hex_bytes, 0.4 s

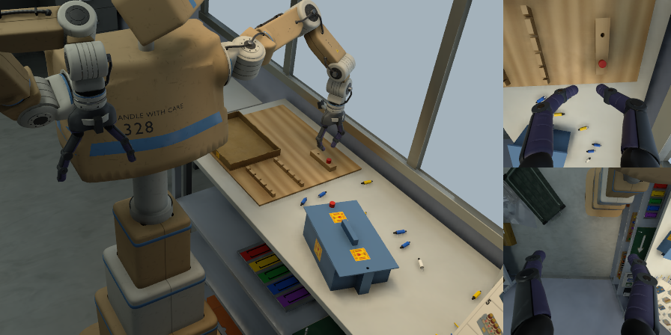R -265 711 938, 0 100 0, 85 0 53, 126, tips 0 -74 146, 0 74 147. L 346 1095 1634, 0 100 -1, 85 0 53, 27, tips 0 22 146, 0 -22 146. Base. Camera 1222, 4 59 80, 100 -7 0

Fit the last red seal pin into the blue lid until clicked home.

7FF8068008008008000008008008008008008008DC97B9EB800800800C93800800800800800800800800800
